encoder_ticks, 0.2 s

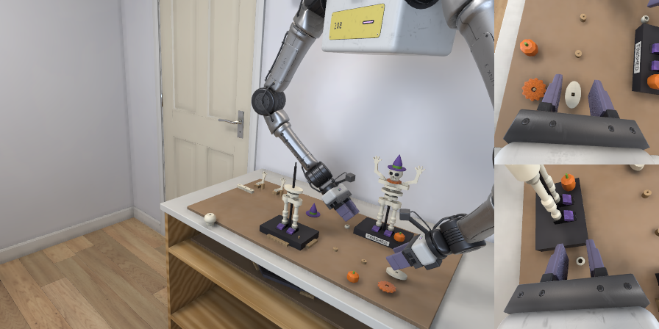R joints 21 26 -133 81 66 7 118, -65 -82 867, -39 68 -61, 87 50 0, 33. L joints 2 40 -116 83 -85 -45 -68, -28 179 870, 35 -61 -71, -87 -50 0, 46. Torso joints 765. Base. Camera 623 754 1366, -32 -89 -32, -94 32 5
2283,2340,539,2975,2798,2130,3394,33,2076,2509,730,2989,1080,1541,1278,46,765,0,0,2048

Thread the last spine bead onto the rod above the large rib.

2293,2316,505,2947,2796,2159,3423,33,2076,2509,730,2990,1080,1541,1278,46,765,0,0,2048
